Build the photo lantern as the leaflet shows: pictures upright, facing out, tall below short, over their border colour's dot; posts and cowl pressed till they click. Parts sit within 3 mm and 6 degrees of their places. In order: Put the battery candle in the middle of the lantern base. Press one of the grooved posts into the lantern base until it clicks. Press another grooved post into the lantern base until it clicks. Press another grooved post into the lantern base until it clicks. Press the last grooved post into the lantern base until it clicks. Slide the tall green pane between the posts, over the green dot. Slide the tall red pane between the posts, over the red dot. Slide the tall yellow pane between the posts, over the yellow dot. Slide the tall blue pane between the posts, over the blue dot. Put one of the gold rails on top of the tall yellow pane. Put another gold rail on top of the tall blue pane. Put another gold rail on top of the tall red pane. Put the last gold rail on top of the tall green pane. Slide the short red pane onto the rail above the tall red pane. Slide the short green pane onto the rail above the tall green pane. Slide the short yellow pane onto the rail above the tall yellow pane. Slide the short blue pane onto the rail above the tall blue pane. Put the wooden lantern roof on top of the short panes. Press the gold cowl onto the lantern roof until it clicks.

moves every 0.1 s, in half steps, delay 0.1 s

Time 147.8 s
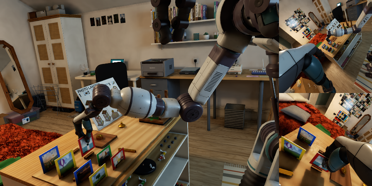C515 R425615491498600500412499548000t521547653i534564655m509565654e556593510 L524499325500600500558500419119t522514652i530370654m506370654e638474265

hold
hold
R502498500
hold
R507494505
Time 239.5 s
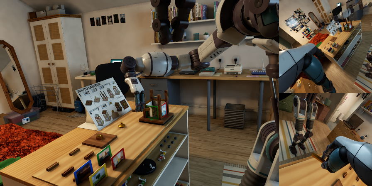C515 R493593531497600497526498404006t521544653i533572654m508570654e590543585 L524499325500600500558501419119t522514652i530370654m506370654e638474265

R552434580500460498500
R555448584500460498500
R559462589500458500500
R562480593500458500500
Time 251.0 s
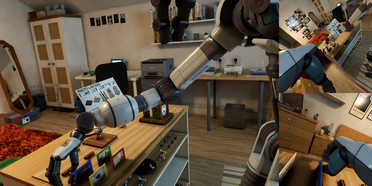C515 R416632434496593464437469428030t521533653i533583655m509584655e532572522 L524499325500600500558500419119t522514652i530370654m506370654e638474265

R512502530
R515500538
R515498540
R515500538
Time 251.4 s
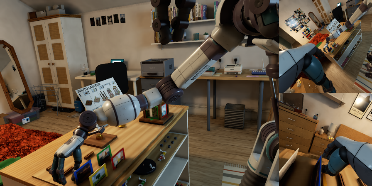C515 R418632440496593464437469428030t521533653i533583655m509584655e535572527 L524499325500600500558501419119t522514652i530370654m506370654e638474265

R514500534
R511500524
R506500519
R503500508
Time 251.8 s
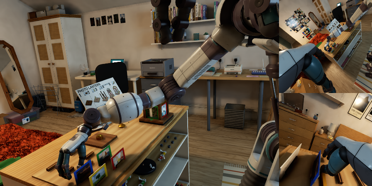C515 R421632447496593464437469428030t521533653i533583655m509584655e539573531 L524499325500600500558501419119t522514652i530370654m506370654e638474265

hold
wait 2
R498498498t500502500i500499500m500499500
R497492496498500500500t501506499i500498499m500497499
R497478496t500502500i500499500m500498500
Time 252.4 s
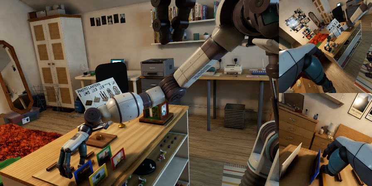C515 R421632448496593464437469428030t521533653i533583655m509584655e539573532 L524499325500600500558500419119t522514652i530370654m506370654e638474265

R494464497500502500500t500503500i500499500m500498500
R488454502502510500500t500506499i500497500m500497499e491476523
R479452509504518497500t500499500i501500500m500499500
R468458516507526495500i501500500
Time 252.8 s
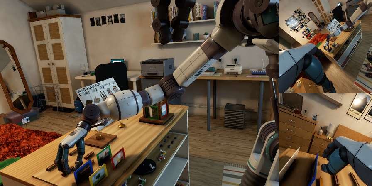C515 R419626447495593464435469430022t522538653i533581654m509580654e538570534 L524499325500600500558500419119t522514652i530370654m506370654e638474265

R461464519507532493500i500501500
R459472521509536491500
R460470525509538493500
R476476529509540493500
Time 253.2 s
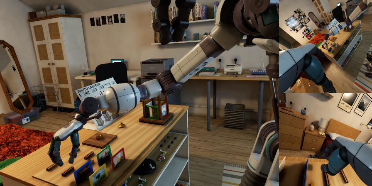C515 R412618451493595470421476444025t521535653i534581654m509580655e535565537 L524499325500600500558500419119t522514652i530370654m506370654e638474265

R495486538509540493500
R512494546511538491500
R523498552511538491500
R527498552511538491500
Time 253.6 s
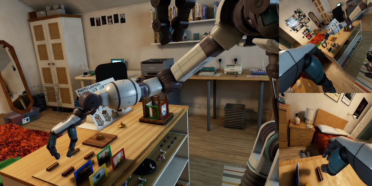C515 R410615459492597477407484466025t521535653i534581654m509580655e536564540 L524499325500600500558500419119t522514652i530370654m506370654e638474265

R530502550511540491500
R531502542511538491500
R534510529511538491500
R539516509511538491500
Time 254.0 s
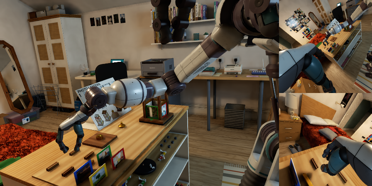C515 R415615469493599486401491492025t521535653i534581654m509580655e542568542 L524499325500600500558501419119t522514652i530370654m506370654e638474265

R544524490511538491500
R547528478512538489500
R546532474512536489500
R539538477509530491500
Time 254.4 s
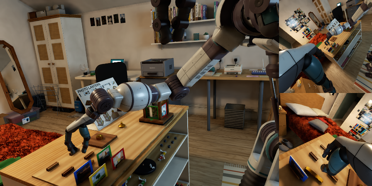C515 R423619469495600493402497518025t521535653i534581654m509580655e545574537 L524499325500600500558500419119t522514652i530370654m506370654e638474265

R531544482509522493500e502522468
R519542491507514495500e501514480
R509532495
R504520499
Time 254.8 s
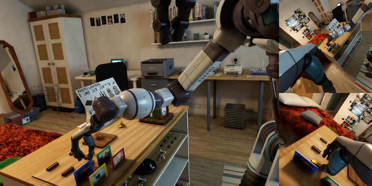C515 R430626466499600499406499534025t521535653i534581654m509580655e546579530 L524499325500600500558500419119t522514652i530370654m506370654e638474265

hold
hold
R500500500
hold
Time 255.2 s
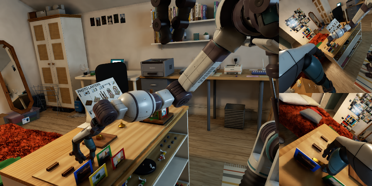C515 R430629466500600499406500535025t521535653i534581654m509580655e546580530 L524499325500600500558500419119t522514652i530370654m506370654e638474265

R498502500
R498506500
R500512500
R500514500
R500512500
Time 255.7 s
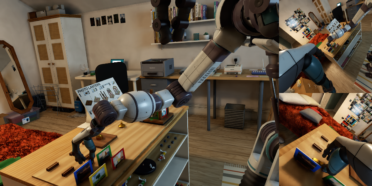C515 R430630466500600499406500535025t521535653i534581654m509580655e546580529 L524499325500600500558500419119t522514652i530370654m506370654e638474265

R500510502
R500512502
R500512500
R500510500
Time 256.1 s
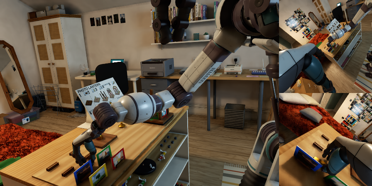C515 R430632466500600500406500535025t521535653i534581654m509580655e547581529 L524499325500600500558500419119t522514652i530370654m506370654e638474265

R500508500
R500506500
R500506500
R500506500
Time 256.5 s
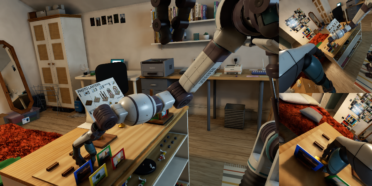C515 R430634466500600499406500535025t521535653i534581654m509580655e547581528 L524499325500600500558500419119t522514652i530370654m506370654e638474265

R500506500
R500504500
R500504500
R500500500
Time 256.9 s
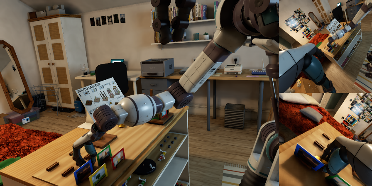C515 R430635466500600499406500535025t521535653i534581654m509580655e547581528 L524499325500600500558500419119t522514652i530370654m506370654e638474265

hold
hold
hold
hold
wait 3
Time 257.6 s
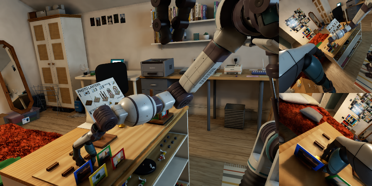C515 R430635466500600499406500535025t521535653i534581654m509580655e547581528 L524499325500600500558500419119t522514652i530370654m506370654e638474265

Ri500501500
R500502500t500504500i500497500m501496500
Rt500505500i500496500m501495500
Rt500505500i500496500m500495500
Rt500505500i500496500m500495500
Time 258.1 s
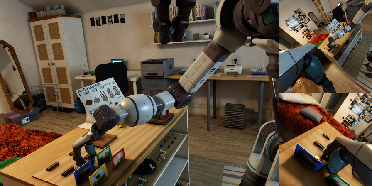C515 R430635466500600499406500535018t521538653i534578654m509576655e547581528 L524499325500600500558500419119t522514652i530370654m506370654e638474265

R500504500t500505500i500496500m500495500
Rt500505500i500496500m500495500
Rt500506500i500496500m500494500
Rt500501499i500496500m500500499
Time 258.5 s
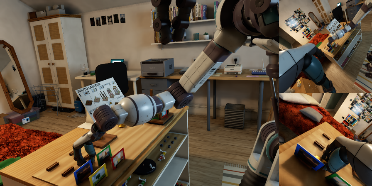C515 R430635466500600499406500535010t521541654i534573654m509571655e547581528 L524499325500600500558500419119t522514652i530370654m506370654e638474265

Rt500501499i500495500
R500504502t500505499i500500499m500497499
R500496500t501512498i499498499m499493499
R500488500t502518495i499495498m499491497
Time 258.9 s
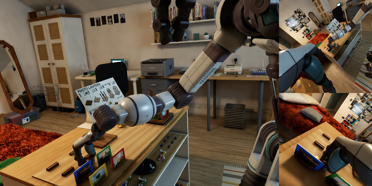C515 R430635466500600499406500535009t521541654i534571654m510570655e547581528 L524499325500600500558500419119t522514652i530370654m506370654e638474265

R500472500t502521493i498492497m499490495
R500460502i498491497
R500460502m499490495
R500470500
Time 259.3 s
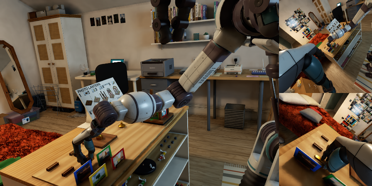C515 R430629466500600499406500535006t522544654i533572654m509570655e547581529 L524499325500600500558501419119t522514652i530370654m506370654e638474265

R498484500t501519494
hold
R500500500
hold
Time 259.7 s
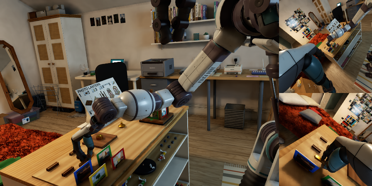C515 R430626466500600499406500535006t522544654i533571655m509570655e546580529 L524499325500600500558500419119t522514652i530370654m506370654e638474265

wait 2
R500498502
R501490504
R503478510
R506456519e498484526
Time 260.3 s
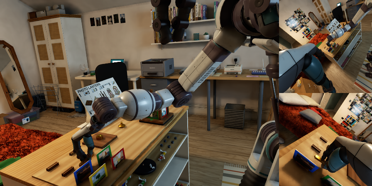C515 R430626466500600500406500535006t522544654i533571655m509570655e546580530 L524499325500600500558500419119t522514652i530370654m506370654e638474265

R508432529e499476538
R511410540e498470544
R514398548e500466546
R513392550e498464548
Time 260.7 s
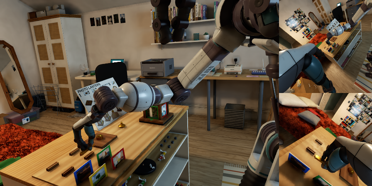C515 R432613472499600499406499535006t522544654i533571655m509570655e546576536 L524499325500600500558501419119t522514652i530370654m506370654e638474265

R513392550e496462546
R513394550e494460544
R514390548e492458541
R514392548t500519494m499489495e491456539
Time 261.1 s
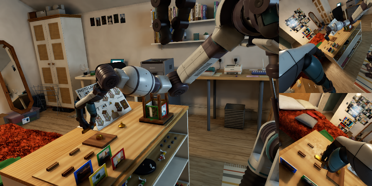C515 R435592482499600500406499535006t522544654i533571655m509570655e546568545 L524499325500600500558501419119t522514652i530370654m506370654e638474265

R513392550
R511392550
R512390548
R512392548
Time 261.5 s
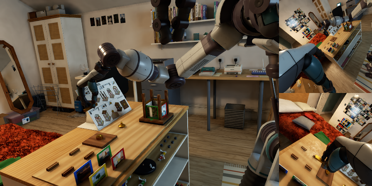C515 R437570492499600500406499535006t521543654i533571654m510569655e544560553 L524499325500600500558501419119t522514652i530370654m506370654e638474265

R514390548e488448533
R513392550e488444533
R513394550e490446531
R519404553498496498500
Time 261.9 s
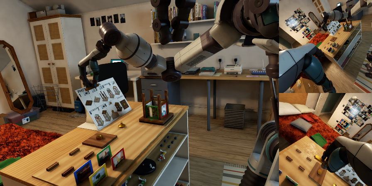C515 R440548502499600500406499535006t521543654i533571654m510569655e542550559 L524499325500600500558501419119t522514652i530370654m506370654e638474265

R524416558500490498500
R537442572500482500500
R551466584500472500500
R562488593500466498500
